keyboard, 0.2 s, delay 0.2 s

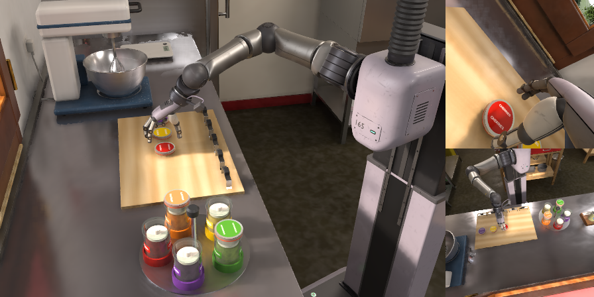R -170 725 1177, 0 100 0, -98 0 -19, 73, tips 12 -3 105, 20 82 106, 6 82 105, -8 34 55. Base. Camera 1658, 0 55 84, 100 0 0

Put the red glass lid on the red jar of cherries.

> a1 f2 x1
